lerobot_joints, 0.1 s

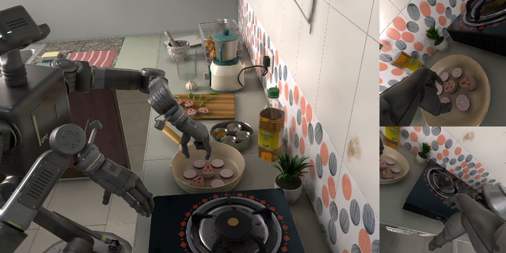R joints 69 59 -40 131 -118 101 -124, 434 -245 984, 0 0 -100, 100 0 0, 96, tips 15 -12 123, 21 106 124, 4 106 125, -13 107 122, -28 104 102. L joints 76 32 -69 107 42 -88 64, 540 96 882, 0 0 -100, -100 2 0, 32, tips 15 -14 125, 15 -79 125, 7 -43 73, -10 -41 65, -22 -39 59. Torso joints 225. Base. Camera 763 -860 1631, -21 81 -54, 98 20 -7
{"right_j1.pos": 69.4, "right_j2.pos": 58.7, "right_j3.pos": -40.3, "right_j4.pos": 130.5, "right_j5.pos": -117.5, "right_j6.pos": 100.6, "right_j7.pos": -124.4, "right_grip.pos": 100, "right_thumb_x.pos": 14.9, "right_thumb_y.pos": -12.0, "right_thumb_z.pos": 123.1, "right_index_x.pos": 21.1, "right_index_y.pos": 105.6, "right_index_z.pos": 124.2, "right_middle_x.pos": 3.9, "right_middle_y.pos": 106.3, "right_middle_z.pos": 125.3, "right_ring_x.pos": -12.6, "right_ring_y.pos": 106.7, "right_ring_z.pos": 121.6, "right_little_x.pos": -28.2, "right_little_y.pos": 104.3, "right_little_z.pos": 102.2, "left_j1.pos": 76.0, "left_j2.pos": 32.5, "left_j3.pos": -68.9, "left_j4.pos": 106.7, "left_j5.pos": 42.3, "left_j6.pos": -88.5, "left_j7.pos": 64.2, "left_grip.pos": 34, "left_thumb_x.pos": 15.0, "left_thumb_y.pos": -13.9, "left_thumb_z.pos": 124.8, "left_index_x.pos": 14.6, "left_index_y.pos": -79.2, "left_index_z.pos": 125.2, "left_middle_x.pos": 6.7, "left_middle_y.pos": -43.2, "left_middle_z.pos": 73.5, "left_ring_x.pos": -9.6, "left_ring_y.pos": -40.6, "left_ring_z.pos": 65.4, "left_little_x.pos": -21.7, "left_little_y.pos": -39.5, "left_little_z.pos": 59.2, "t1.pos": 225.1, "forward.pos": 0.0, "left.pos": 0.0, "turn_left.pos": 0.0}

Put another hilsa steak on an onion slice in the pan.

{"right_j1.pos": 69.5, "right_j2.pos": 58.7, "right_j3.pos": -40.3, "right_j4.pos": 130.5, "right_j5.pos": -117.5, "right_j6.pos": 100.6, "right_j7.pos": -124.5, "right_grip.pos": 100, "right_thumb_x.pos": 14.9, "right_thumb_y.pos": -12.0, "right_thumb_z.pos": 123.1, "right_index_x.pos": 21.1, "right_index_y.pos": 105.6, "right_index_z.pos": 124.3, "right_middle_x.pos": 3.9, "right_middle_y.pos": 106.3, "right_middle_z.pos": 125.3, "right_ring_x.pos": -12.6, "right_ring_y.pos": 106.7, "right_ring_z.pos": 121.6, "right_little_x.pos": -28.2, "right_little_y.pos": 104.3, "right_little_z.pos": 102.2, "left_j1.pos": 75.7, "left_j2.pos": 39.2, "left_j3.pos": -67.5, "left_j4.pos": 110.6, "left_j5.pos": 42.7, "left_j6.pos": -92.1, "left_j7.pos": 69.4, "left_grip.pos": 34, "left_thumb_x.pos": 15.1, "left_thumb_y.pos": -13.7, "left_thumb_z.pos": 124.8, "left_index_x.pos": 14.7, "left_index_y.pos": -78.7, "left_index_z.pos": 125.2, "left_middle_x.pos": 6.7, "left_middle_y.pos": -43.3, "left_middle_z.pos": 72.9, "left_ring_x.pos": -9.6, "left_ring_y.pos": -40.7, "left_ring_z.pos": 66.4, "left_little_x.pos": -21.5, "left_little_y.pos": -39.5, "left_little_z.pos": 59.3, "t1.pos": 225.0, "forward.pos": 0.0, "left.pos": 0.1, "turn_left.pos": 0.0}
